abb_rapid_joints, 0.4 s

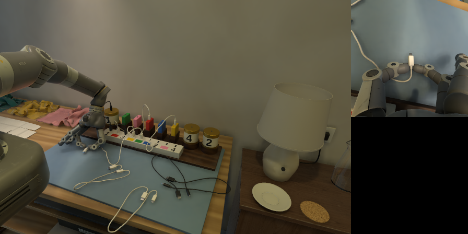R joints -36 93 -40 43 -95 -107 114, 579 247 21, -53 -4 -85, -21 97 9, 8, tips 0 -12 158, 30 115 164, 0 19 160, -30 120 161. Torso joints 975. Base. Camera -74 -423 627, 84 30 -45, 35 -93 4
MoveAbsJ [-35.9,92.6,-40.5,43.4,-95.0,-107.2,114.0], vmax, fine, tool0;
g_MoveTo 7.7;
Set_thumb [0.0,-12.4,158.3];
Set_index [30.3,115.5,164.3];
Set_middle [0.0,18.5,159.8];
Set_ring [-30.3,119.8,161.4];
Set_torso [974.5];
Set_base [0.0,0.0,0.0];

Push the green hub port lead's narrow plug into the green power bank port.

MoveAbsJ [-36.1,92.7,-40.6,43.2,-95.3,-107.5,114.7], vmax, fine, tool0;
g_MoveTo 0.0;
Set_thumb [0.0,-4.2,152.2];
Set_index [30.3,102.1,173.0];
Set_middle [0.0,5.7,153.1];
Set_ring [-30.3,108.8,169.8];
